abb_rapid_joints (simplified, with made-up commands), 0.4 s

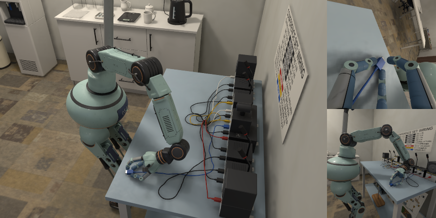R joints 35 64 75 145 -79 32, 254 -393 20, -81 -18 -57, -46 79 41, 28, tips 0 -20 146, 20 11 147, -19 13 146. Torso joints 286. Base. Camera 596 -1158 1027, -20 76 -62, 97 25 0
MoveAbsJ [35.1,64.1,75.4,145.1,-79.5,32.3], v10, fine, tool0;
g_MoveTo 28.3;
Set_thumb [0.0,-20.2,145.8];
Set_index [20.2,11.4,146.8];
Set_middle [-19.2,12.9,146.2];
Set_torso [285.7];
Set_base [0.0,0.0,0.0];

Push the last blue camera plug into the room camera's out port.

MoveAbsJ [35.1,64.6,75.3,145.3,-79.1,32.2], v10, fine, tool0;
g_MoveTo 16.6;
Set_thumb [0.0,-16.8,146.8];
Set_index [13.6,7.7,146.2];
Set_middle [-13.9,8.0,146.3];
Set_base [0.0,0.1,0.0];
